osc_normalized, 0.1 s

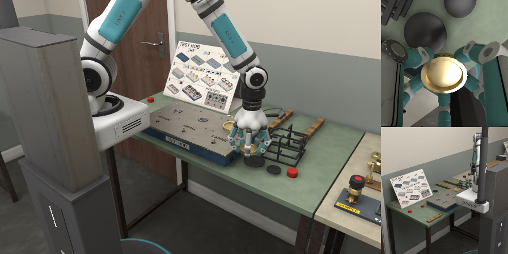R 371 -349 84, 0 -1 -100, -98 20 0, 53, tips 0 -35 146, 32 -11 146, 20 28 146, -21 28 145, -34 -11 146. Base. Camera -418 -760 632, 68 57 -47, 63 -77 -3

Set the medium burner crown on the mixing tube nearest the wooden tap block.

[0.038, 0.138, 0.024, 0.006, 0.000, 0.086, 0.51, 0.000, 0.000, 0.000, 0.000, 0.000, 0.000, 0.000, 0.000, 0.000, 0.000, 0.000, 0.000, 0.000, 0.000, 0.000, 0.000, 0.000, 0.000]
